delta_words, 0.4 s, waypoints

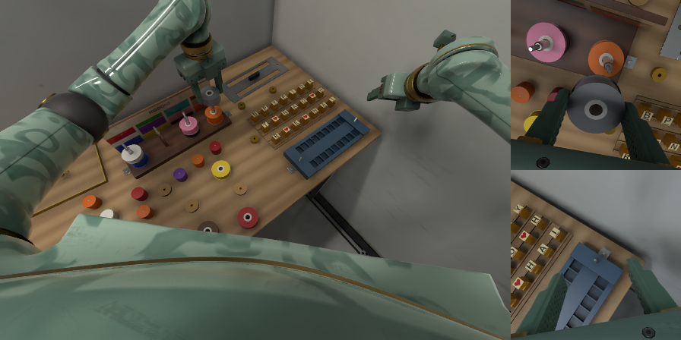R 340 392 398, 7 82 56, 99 0 -13, 65. L -128 415 438, 0 100 -1, 76 0 65, 55. Base. Camera 568, 0 90 43, 100 0 0

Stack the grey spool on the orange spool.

R left 1 L right 8 down 1 cw 3 tipright 1 close 10 B500500500
